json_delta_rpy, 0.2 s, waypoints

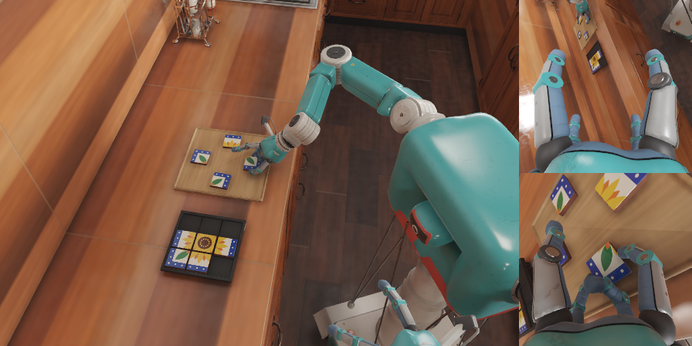R 447 -413 20, 59 -26 -76, -69 32 -65, 46, tips 0 -76 122, 31 0 125, 0 -17 79, -31 0 125. L 444 267 376, 14 -73 -67, -92 16 -37, 126, tips 0 73 123, 73 0 123, 0 -73 123, -73 0 123. Base. Camera 687 465 1076, -18 -61 -77, -96 28 0

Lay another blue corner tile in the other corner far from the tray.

{"right": {"position": {"x": 0.0, "y": -0.1, "z": 0.0}, "thumb": {"thumb_x": 0.0, "thumb_y": -0.7, "thumb_z": 0.2}, "index": {"index_x": -8.0, "index_y": 0.0, "index_z": -1.0}, "middle": {"middle_x": 0.0, "middle_y": -0.1, "middle_z": -0.3}, "ring": {"ring_x": 8.2, "ring_y": 0.0, "ring_z": -1.0}}, "left": {"position": {"x": 0.1, "y": 0.0, "z": 0.0}}}
